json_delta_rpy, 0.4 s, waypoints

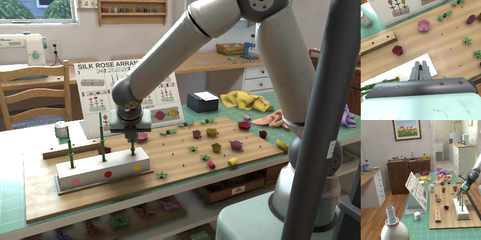R 425 317 120, 54 -20 -82, -34 -94 0, 7. Camera -359 564 526, 82 -43 -39, -45 -89 3

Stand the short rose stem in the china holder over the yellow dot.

{"arm": {"position": {"x": -0.2, "y": 0.3, "z": -0.7}, "rotation": {"roll": 0.0, "pitch": 0.0, "yaw": 0.1}, "grip": 0.18}}
